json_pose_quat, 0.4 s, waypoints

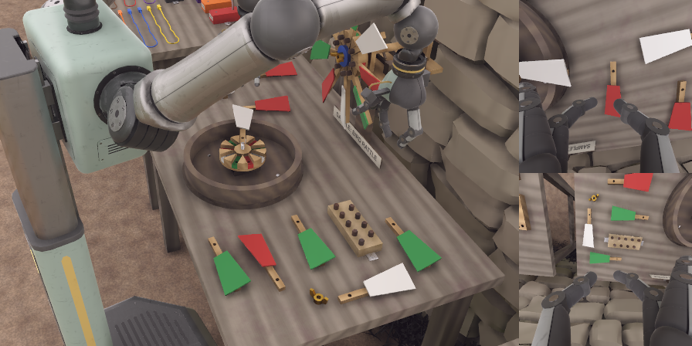R 532 -418 372, 0 0 -100, 0 100 0, 24, tips 0 -22 145, 23 100 131, 0 19 146, -23 100 131. L 599 291 157, -3 -3 -100, 50 86 -5, 24, tips 0 21 145, 23 -100 132, 0 -20 147, -23 -102 129. Base. Camera -196 -1090 1049, 40 66 -63, 86 -51 1
{"right": {"position": [0.532, -0.418, 0.372], "rotation": [0.001, 0.000, -1.000, 0.000], "gripper": 0.024, "thumb": [0.000, -0.022, 0.145], "index": [0.023, 0.100, 0.131], "middle": [0.000, 0.019, 0.146], "ring": [-0.023, 0.100, 0.131]}, "left": {"position": [0.599, 0.291, 0.157], "rotation": [0.012, -0.262, -0.965, 0.020], "gripper": 0.024, "thumb": [0.000, 0.021, 0.145], "index": [0.023, -0.100, 0.132], "middle": [0.000, -0.020, 0.147], "ring": [-0.023, -0.102, 0.129]}, "base": [0.000, 0.000, 0.000]}

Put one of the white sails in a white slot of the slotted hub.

{"right": {"position": [0.532, -0.417, 0.372], "index": [0.023, 0.103, 0.128], "middle": [0.000, 0.020, 0.146], "ring": [-0.023, 0.103, 0.128]}, "left": {"position": [0.609, 0.305, 0.052], "rotation": [0.010, -0.199, -0.980, 0.016], "gripper": 0.023, "index": [0.023, -0.103, 0.128]}}
